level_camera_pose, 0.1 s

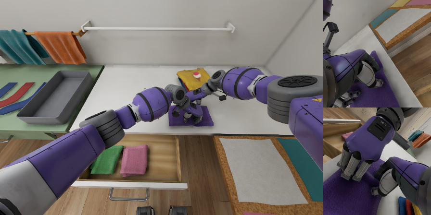R 164 537 421, -3 100 0, -100 -3 0, 33, tips 15 21 124, 21 69 126, 4 69 125, -12 69 121. L 158 537 331, 0 100 0, -100 0 0, 31, tips 14 -23 125, 21 -69 126, 4 -69 125, -13 -68 121. Base. Head 0 52. Camera 1356, 0 78 62, 100 0 0
R541634355497600500400497500033t500500500i500500500m500500500r500500500 L539634333500600500400500500031t500500500i500500500m500500500r500500500 B500500500 E500500

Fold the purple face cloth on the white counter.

R541635355497600500400497500023t500505500i500494500m500495500r500496500 L539635333500600500400500500021t501494500i500506500m500504501r500505500
